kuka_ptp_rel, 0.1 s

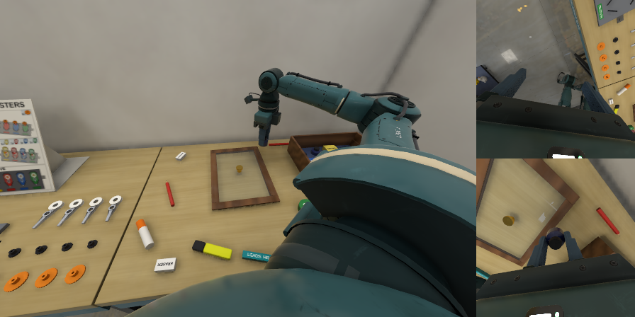R joints 85 87 -77 99 91 -97 -3, 385 -495 105, 1 0 -100, 25 -97 0, 34. L joints 147 62 -128 82 112 -108 27, 425 445 287, 0 0 -100, 22 -98 0, 110. Torso joints 296. Base. Head -45 39. Camera 90 -60 435, 55 -55 -64, -71 -71 0

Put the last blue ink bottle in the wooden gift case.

R: PTP_REL {A1 -0.15, A2 3.06, A3 0.69, A4 -1.29, A5 0.18, A6 -0.47, A7 -5.39}
R: GRIP(28.1)
L: PTP_REL {A1 -0.04, A2 -0.01, A3 -0.01, A4 -0.05, A5 0.00, A6 0.02, A7 -0.04}
